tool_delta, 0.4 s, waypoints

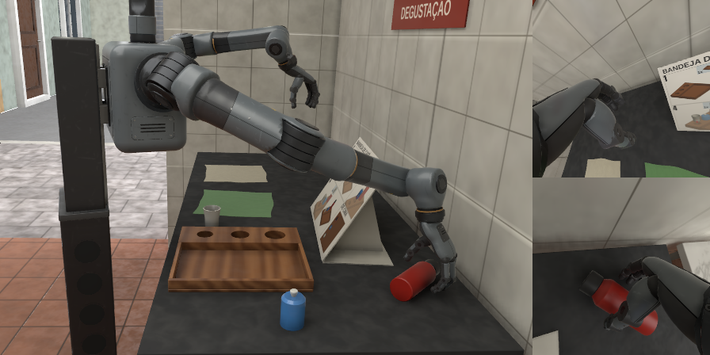R 405 527 1034, -30 91 28, 67 41 -62, 80, tips 17 -1 123, 28 95 125, 6 95 124, -17 95 121. L 136 216 1629, 0 100 0, -88 0 -48, 58, tips 17 -10 124, 27 -84 125, 6 -84 125, -16 -85 121. Base. Camera 577, 1 29 96, 100 -4 0

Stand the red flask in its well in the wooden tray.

R499500515500500500495t500504500i500497500m500497500r500497500 L499499500500500501499t500500500i500500500m500500500r499499500 B500500500
